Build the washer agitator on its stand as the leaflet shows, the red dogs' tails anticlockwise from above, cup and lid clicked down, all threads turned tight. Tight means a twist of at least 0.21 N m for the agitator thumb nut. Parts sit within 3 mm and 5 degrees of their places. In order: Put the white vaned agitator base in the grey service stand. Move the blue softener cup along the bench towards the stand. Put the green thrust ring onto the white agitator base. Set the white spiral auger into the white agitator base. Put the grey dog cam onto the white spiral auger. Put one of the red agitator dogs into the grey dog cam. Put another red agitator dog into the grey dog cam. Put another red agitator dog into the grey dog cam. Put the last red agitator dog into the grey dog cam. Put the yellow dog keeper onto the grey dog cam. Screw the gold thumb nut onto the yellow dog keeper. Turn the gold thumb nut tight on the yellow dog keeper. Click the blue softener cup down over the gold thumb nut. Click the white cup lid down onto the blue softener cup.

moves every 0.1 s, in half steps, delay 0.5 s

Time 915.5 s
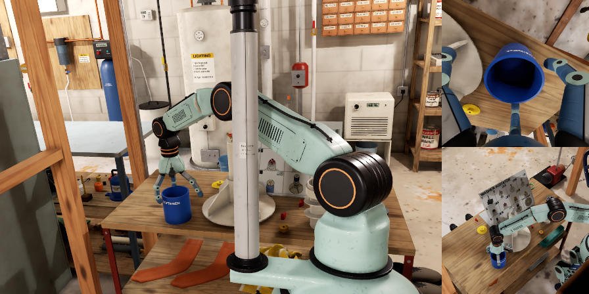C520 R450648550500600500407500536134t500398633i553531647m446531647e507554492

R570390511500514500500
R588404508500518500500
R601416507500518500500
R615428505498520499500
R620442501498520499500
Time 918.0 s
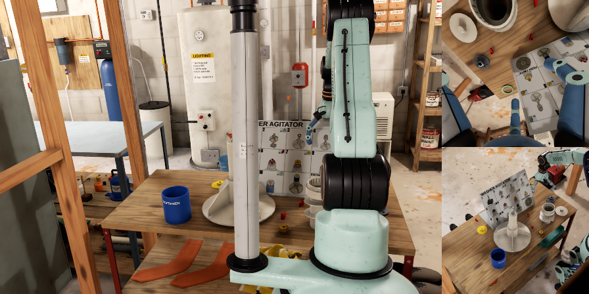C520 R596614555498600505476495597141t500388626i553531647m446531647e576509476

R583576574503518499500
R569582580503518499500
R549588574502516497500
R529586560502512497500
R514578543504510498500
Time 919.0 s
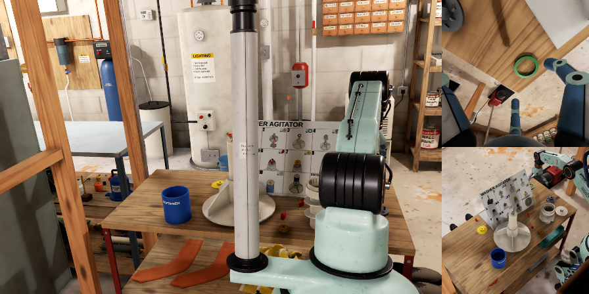C520 R635651585500600506508494600141t500388626i553531647m446531647e600561506

hold
hold
hold
hold
hold
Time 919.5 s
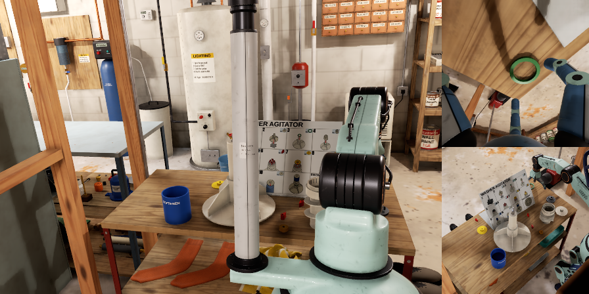C520 R635658587500600507510493599141t500388626i553531647m446531647e600568507

R499518502
R498536503
R498542503
R499538504
R501530503
R499518502
R499510502
R500508500
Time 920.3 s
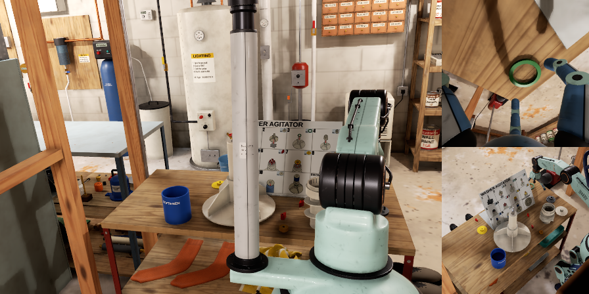C520 R635663587500600507510493599141t500388626i553531647m446531647e600572508

hold
hold
hold
R500500500m500499499
R500498500
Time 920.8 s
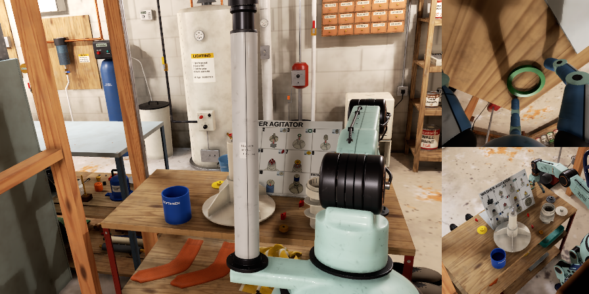C520 R635669588500600507510493599141t500388626i553531647m446531647e600577509

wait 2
Rm500501500
Rm500501501
Ri491495500m509495500
Ri489494500m511494500
Ri489494500m511494500
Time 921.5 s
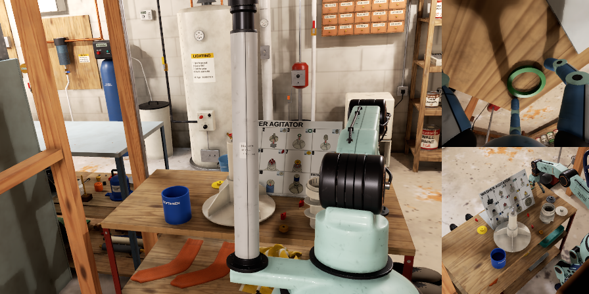C520 R635669588501600507510493599141t500388626i553531647m447531646e600577509

Ri492495500m508495500
hold
Ri492496500m508496500
Ri490496499m509497500
Ri488496499m510498500
Ri487498498m512499499
Ri486499498m514499498
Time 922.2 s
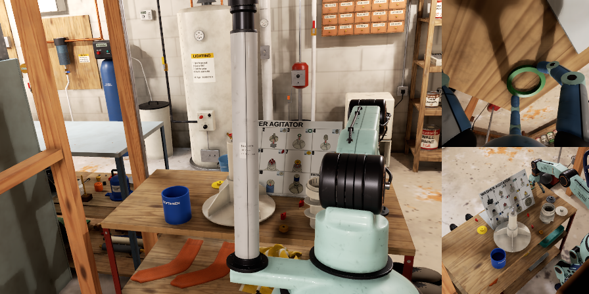C520 R635669588501600507510493599124t500388626i543524647m457524646e600577509

Ri486500498m515500498
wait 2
R500476500500502500500
R499446497500504500500
R494416484500510500500
R488398468500516500500
R479390452498522499500
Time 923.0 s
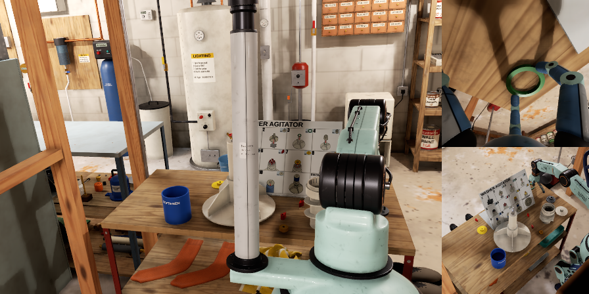C520 R635669588501600507510493599122t500388626i542523647m458524647e600577509

R465394441497524501500
R450396442499526502500
R439400447497528501500
R426404456497530501500
R416410468497532501500
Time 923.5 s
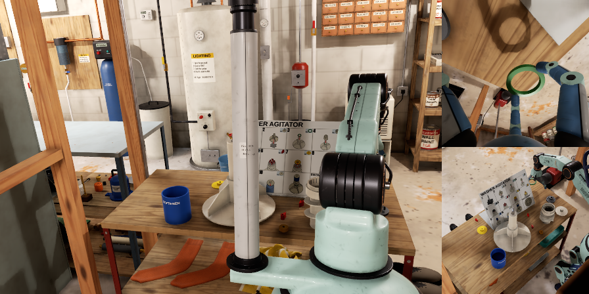C520 R631643580502600508524492597122t500388626i542523647m459524647e597551503

R409414478497534501500
R402420485499534502500
R396424490499534502500
R391430494497536501500
R387438499497536501500
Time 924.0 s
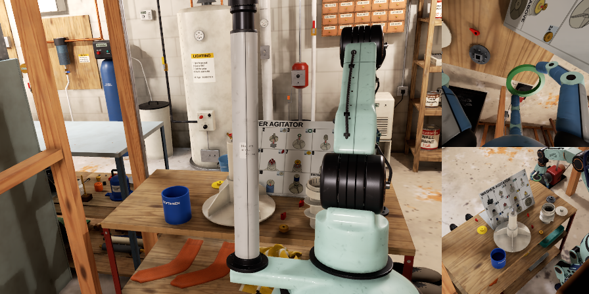C520 R614619568504600507547492588123t500388626i542523647m459524647e585522489

R384440502499536502500
R382448500499534502500
R380452499499534502500
R380460497499534502500
R378466495500534500500
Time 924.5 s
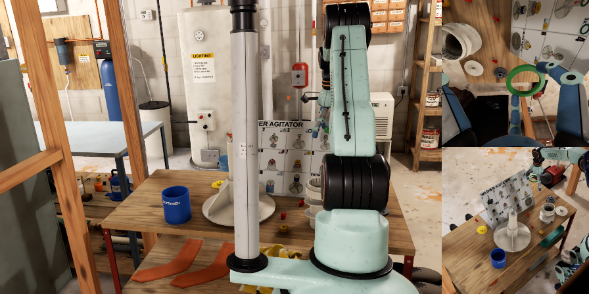C520 R585599566506600505574492567123t500388626i542523647m459524647e572511480

R376470494500532500500
R375476493499530502500
R375482489499530502500
R375486486499528502500
R381492483502524501500
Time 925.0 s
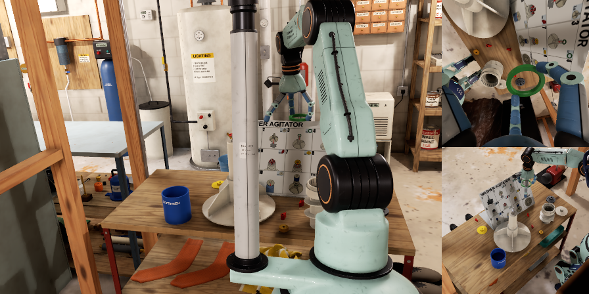C520 R552586565507600503592492539123t500388626i542523647m459524647e560509478

R393498484502520501500
R412502484499516502500
R431508485499512502500
R453510491
R471510493500504500500
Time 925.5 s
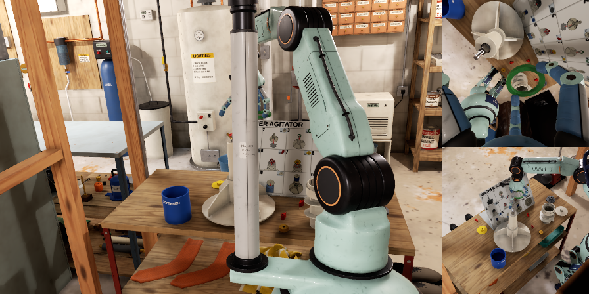C520 R518582561508600501599492513123t500388626i542523647m459524647e547513481

R488506497
hold
hold
hold
hold
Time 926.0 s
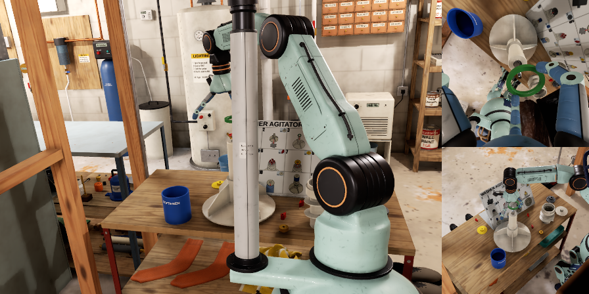C520 R501583558508600500600492503123t500388626i542523647m459524647e539516482

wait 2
R498522499
R497546498499500497500
R497558501500500493500
R497558501500500493500
R498550499501500496500
R498544499502500494500
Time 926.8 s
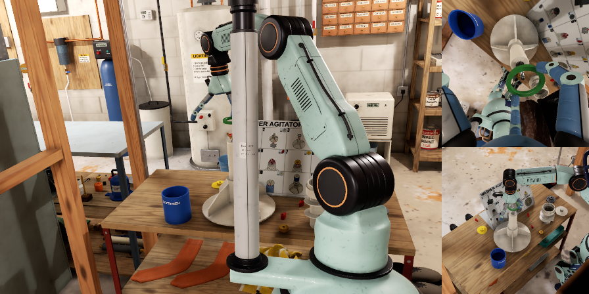C520 R500586558507600500600493503123t500388626i542523647m459524647e539516482

R500536500501500491500
R500532500501500488500
R497532501500500486500
R497534501501500484500
R498538499502500479500
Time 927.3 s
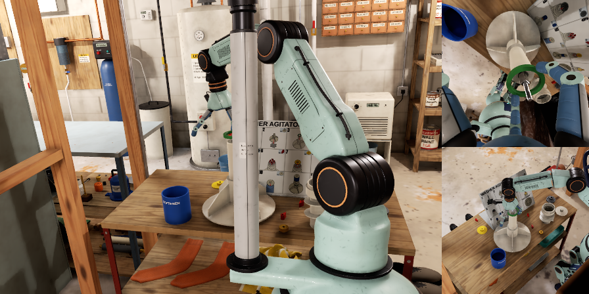C520 R500599558513599500599487503123t500388626i542523647m459524647e536520485

R498538499501500477500
R497540501500500478500
R497544501501500481500
R500546500501500481500
R500548500502500479500
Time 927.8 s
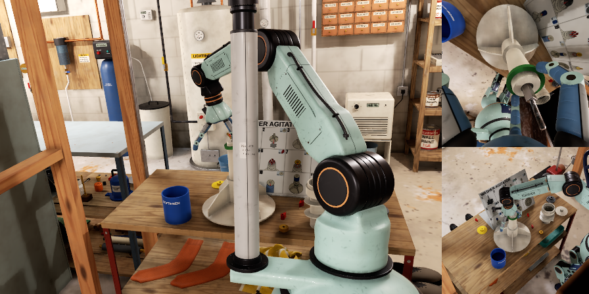C520 R500609558526597501597474503123t500388626i542523647m459524647e530526488

R497548501502498479500
R498548499501498481500
R500548500500500486500
R500548500499500490500
R500544500
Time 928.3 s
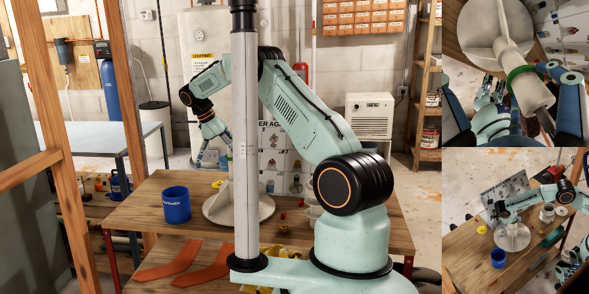C520 R500620558544590501590456502123t500388626i542523647m458524647e522537492

R500538500
R500520500
R500508500
hold
hold
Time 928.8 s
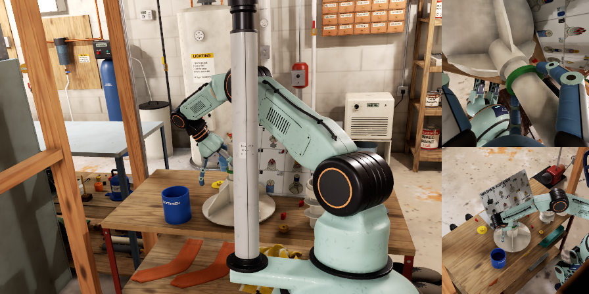C520 R500633558556583501583444503118t500388626i537524646m461524646e516548495

hold
R500506500
R500510500
R500500500500500500500
hold
hold
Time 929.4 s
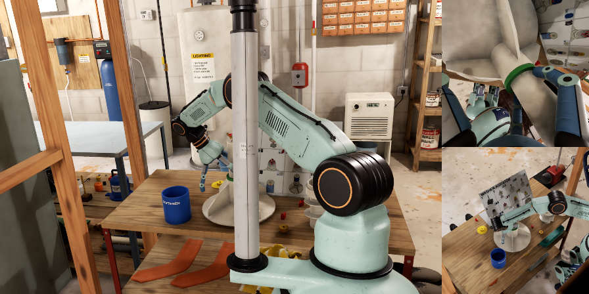C520 R500637558556583502583444503112t500388626i532524645m468524646e515549496

hold
hold
hold
hold
Rt500502502i498500500m502500500
Rt500509508i509505503m491504503
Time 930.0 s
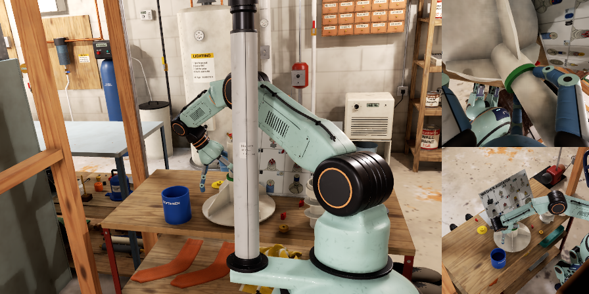C520 R500637557556583502583444503112t500388626i532524645m468524646e515549496

Rt500518514i520509504m480508504
Rt500523516i534515501m467515501
Ri527511499m474511499
Rt500513507m483507497
Ri509504498m490504498
Rt500503502
Rt500502501
R493488500
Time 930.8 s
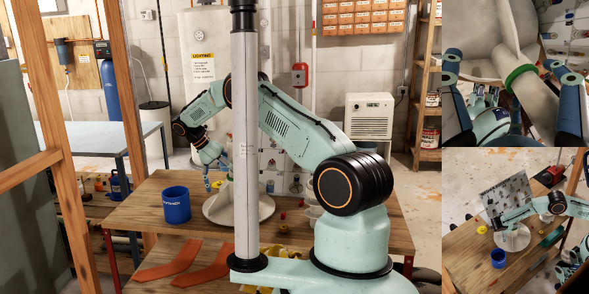C520 R500637558556583502583444503139t500411643i562537649m439537649e515549496

R478468500t500501500
R465448498
R455434499
R461426498500500507500
R472422496500500514500
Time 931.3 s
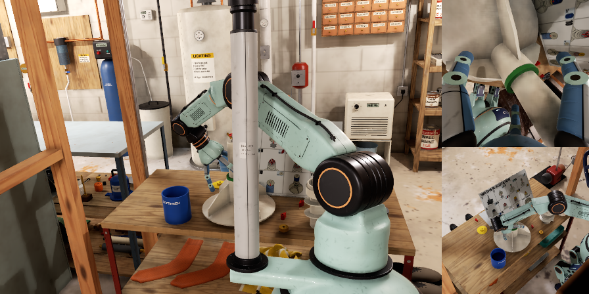C520 R499636558556583502583444503142t500418647i571541647m429541647e515549495

R497406493498500528500
R522392488498500542500
R543388486498502549500
R555396486498502549500
R553412490498500542500
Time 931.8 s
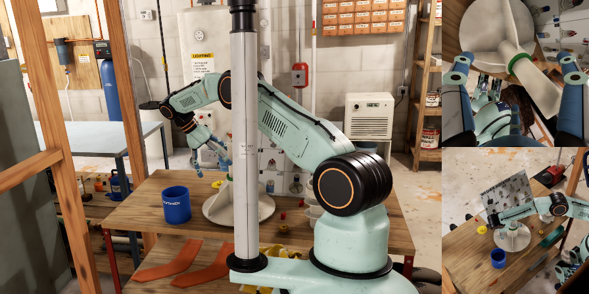C520 R489618557551586502586449503142t500418647i571541647m429541647e513545492

R544428491498500532500
R533446493497500522500
R525462495498500513500
R514478497500500507500
hold
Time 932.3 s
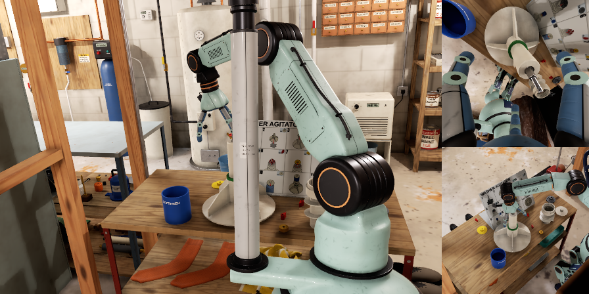C520 R499591554512599501599488503142t500418647i571541647m429541647e537516481

hold
hold
R500500500
hold
B500502500
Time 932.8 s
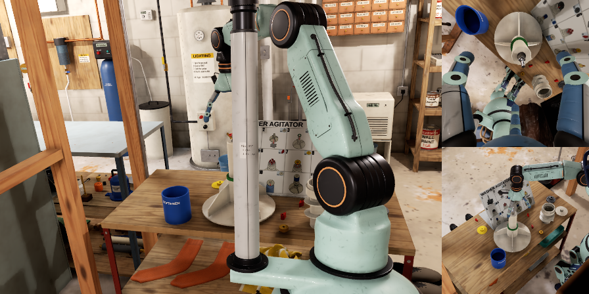C520 R504581552500600501600500503142t500418647i571541647m429541647e545510476

B500506500
B500510500
B500513500
B500516500
B501520500
B501523500
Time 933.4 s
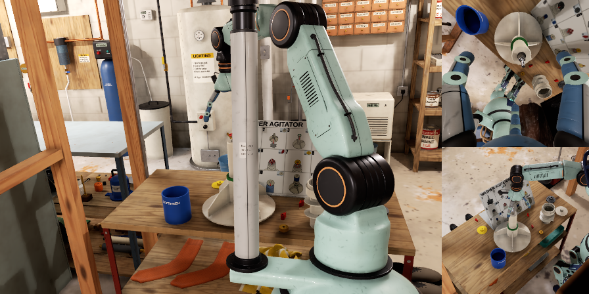C520 R503581553500600500600500503142t500418647i571541647m429541647e544510476

B500526500
B500529501
B501531501
B501533500
B501534500
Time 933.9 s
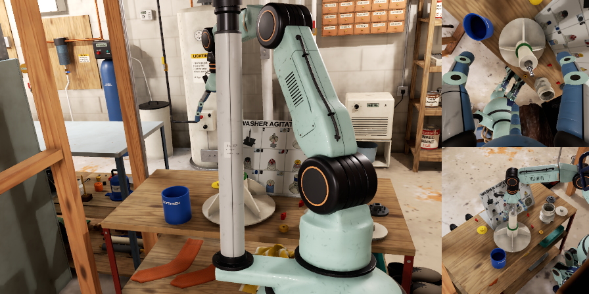C520 R494581555500600500600500503142t500418647i571541647m429541647e535510479

B500536500
B500537500
B501537500
B501538501
B501538501
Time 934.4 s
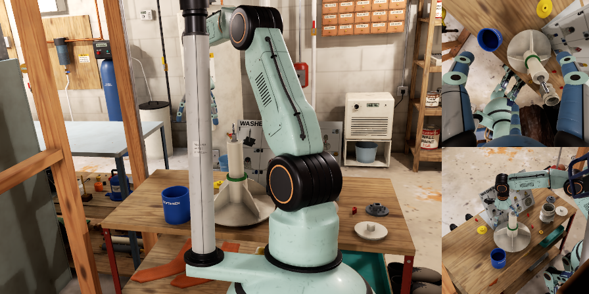C520 R477581560500600500600500503142t500418647i571541647m429541647e518510484

B501537500
B500536500
B500535500
B501533500
B501532500
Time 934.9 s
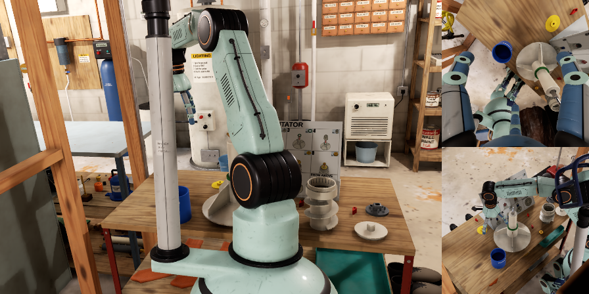C520 R456581566500600500600500504142t500418647i571541647m429541647e497510489

B500530500
B500527500
B501524500
B501521501
B500518501
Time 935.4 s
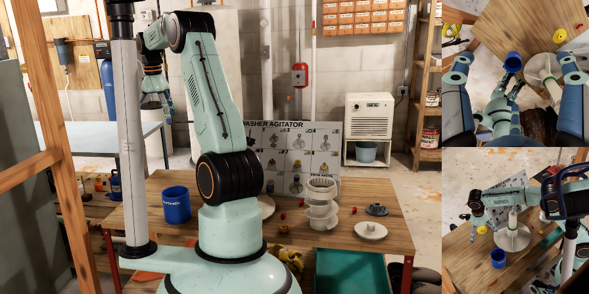C520 R438581571500600500600500504142t500418647i571541647m429541647e479510494

B500515500
B500511500
B500507500
hold
hold
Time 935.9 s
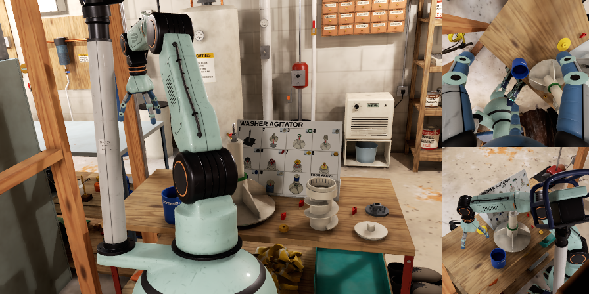C520 R425581574500600500600500504142t500418647i571541647m429541647e466510498

R506500499t500501500i499499500m501499500
R526502493t500512500i490494500m511494500
R550508486t500512500i490494500
R583514476500498500500t500511500i491495500m509495499
R609520470t500499500i499499500m500501500
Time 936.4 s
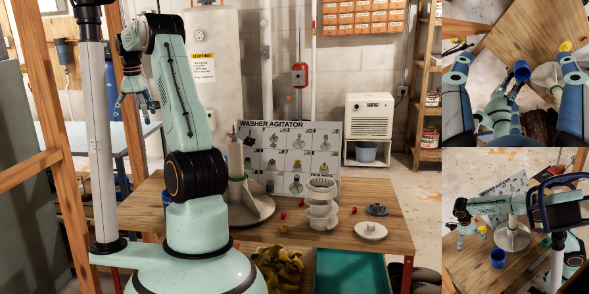C520 R422581575500600500600500504142t500418647i571541647m429541647e463510499

R622522466500498500500t500505502i491495502m508495502
R625524463500498500500t500499500i498499500m502499500
R625524463t500502499
R626524466499496497500t500499499i501501499
R626524466t500509501i489494501m509495501
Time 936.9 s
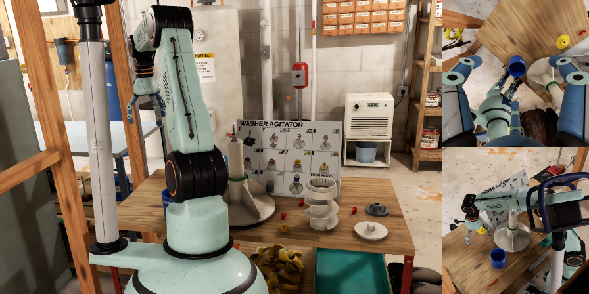C520 R440585570500600500600500505123t500431647i560535647m440535647e472504491

R626524466498496499500t500501500i501500500m499500500
R627522465t500500499i503501499m498501499
R627522465501498498500t500497499
R625522463501496498500i503502499
R627524462499496497500
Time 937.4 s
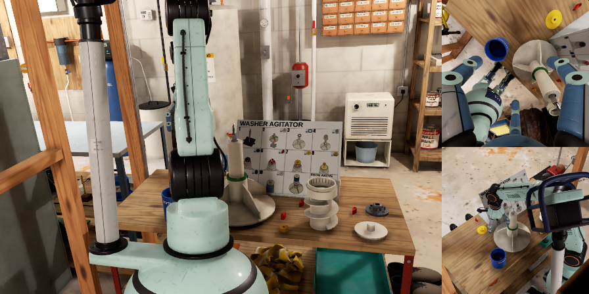C520 R475591561500600501600500508115t500433647i555532647m444533647e483498479

R624526462499496497500
R624530458
R621534456499498497500
R620536453499496497500
R619542452
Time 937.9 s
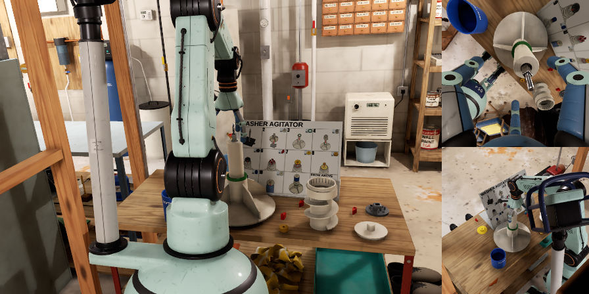C520 R510598550499600501599501511118t500433647i558533647m442533647e489496475

R616544452498498499500
R612546455499496497500
R608546457
R592542463
R576536469498498499500
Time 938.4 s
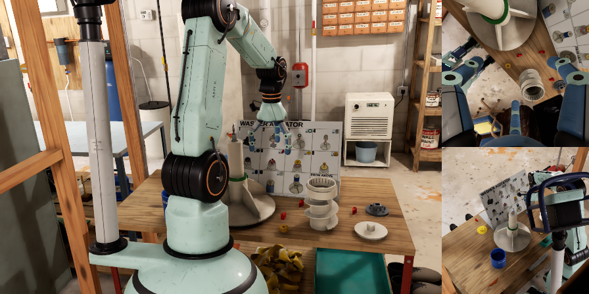C520 R543607537499600501599501514118t500433647i558533647m442534647e498499479

R556530477
R538522487
R518510495
R506504499
R500500500
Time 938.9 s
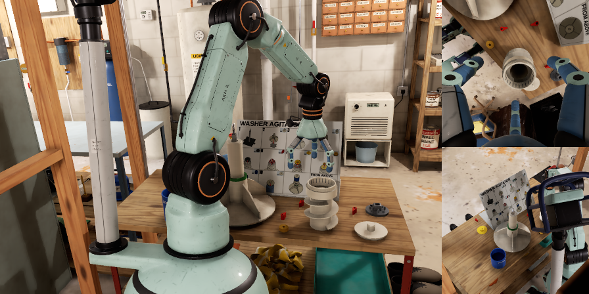C520 R570619526499600500599501516118t500433647i558533647m442534647e513506484

hold
hold
hold
hold
R497520498
R493540493
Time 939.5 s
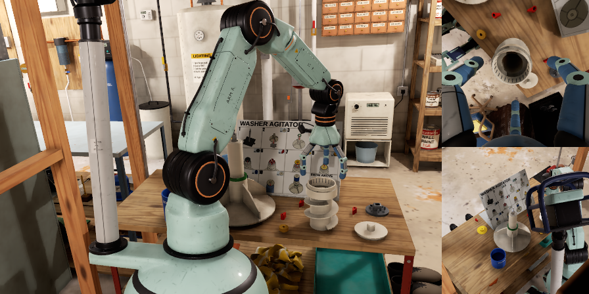C520 R575622524500600500599500516118t500433647i558533647m442534647e517508485

R494550494
R495550497
R498544499
R498536499
R498520499
R500506500
R500500500
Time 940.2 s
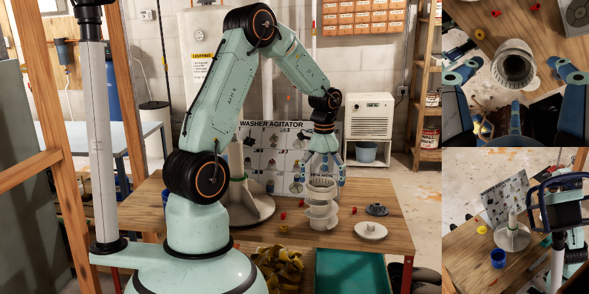C520 R574631523500600500599500516118t500433647i558533647m442534647e520511487

hold
Rt500508500i495497500m505497500
Rt500514500i490494500m511494500
Rt500512500i490494500m511494500
Ri490495500m510495500
Rt500491500i496498500m504497500
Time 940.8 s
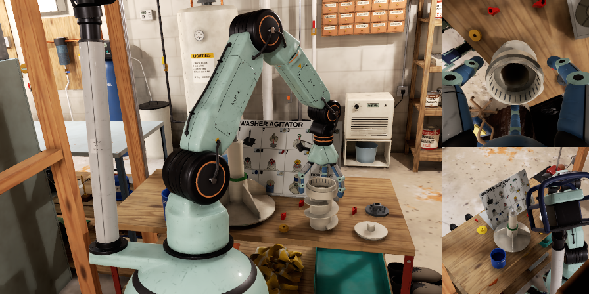C520 R573637523500600500599500516118t500433647i558533647m442534647e522513489

Rt500493500i499500500m501499500
Rt500500501i492496500m508495500
Rt500510500i485492499m515492499
Rt500514500i481490498m519489498
hold
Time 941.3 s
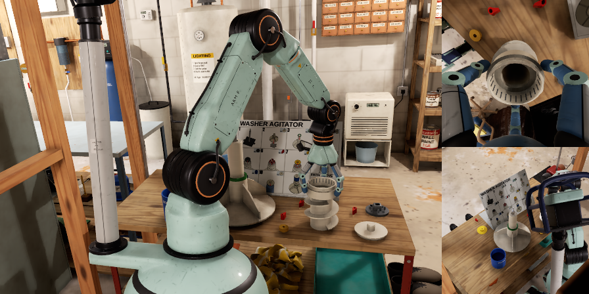C520 R573637523500600500599500516097t500440647i548527647m452527647e522512489

hold
Rm519491498
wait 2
R500472500
R496442502
R482414509
R467392517
R453382527
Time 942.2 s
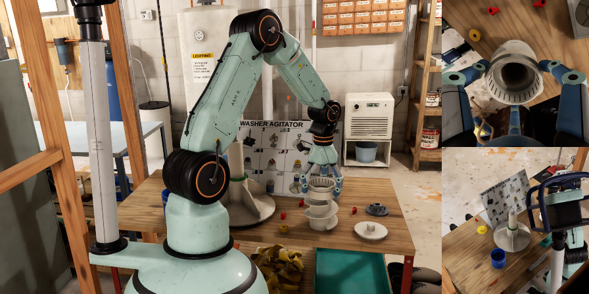C520 R573637523500600500599500516092t500443647i546525647m454525647e522512489

R444384530
R443384532
R443384532
R446382531
R447380529
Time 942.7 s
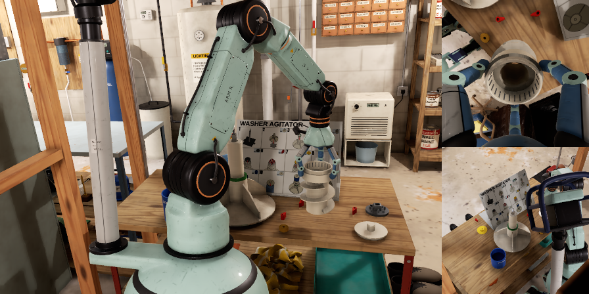C520 R567613526500600500599500516092t500443647i546525647m454525647e509503481

R445382528i481493498m518492498
R444384530
R435390536
R425402541
R408420547
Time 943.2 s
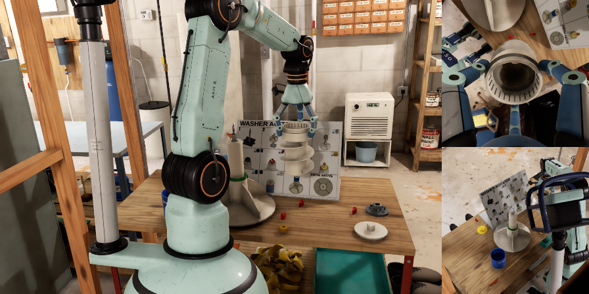C520 R551581535500600500599500516092t500443647i546525647m454525647e494496472

R398442552
R400466553
R407488549
R422502542
R440510532
